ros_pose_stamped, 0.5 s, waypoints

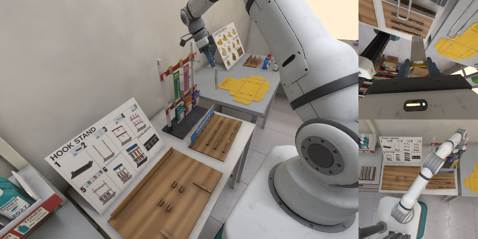R 555 -347 1093, -45 -15 -88, 52 -85 -12, 45. Base. Camera 125 319 1415, 56 -53 -64, -73 -68 -8
pose: {position: {x: 0.5554, y: -0.3472, z: 1.0925}, orientation: {x: 0.929, y: 0.278, z: -0.243, w: 0.010}}
gripper: {position: 0.0447}
base: {forward: 0.0000, left: 0.0000, turn_left: 0.000}

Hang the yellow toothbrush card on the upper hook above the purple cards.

pose: {position: {x: 0.6303, y: -0.3677, z: 1.0854}, orientation: {x: 0.988, y: 0.074, z: -0.135, w: 0.009}}
gripper: {position: 0.0430}
base: {forward: 0.0001, left: 0.0000, turn_left: 0.000}
